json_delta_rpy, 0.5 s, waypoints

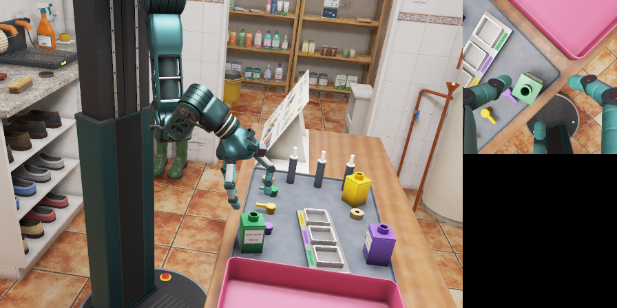R 453 -120 178, 29 0 -96, -73 -64 -22, 86, tips 0 -51 153, 44 25 153, -44 25 153. Base. Camera 885 -861 692, -49 76 -44, 82 57 7

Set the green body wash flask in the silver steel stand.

{"arm": {"position": {"x": -6.4, "y": 26.9, "z": -38.3}, "rotation": {"roll": 7.2, "pitch": 8.2, "yaw": 3.6}, "thumb": {"thumb_x": 0.0, "thumb_y": 0.2, "thumb_z": 0.0}, "index": {"index_x": 0.4, "index_y": -0.2, "index_z": 0.0}, "middle": {"middle_x": -0.4, "middle_y": -0.2, "middle_z": 0.0}}}
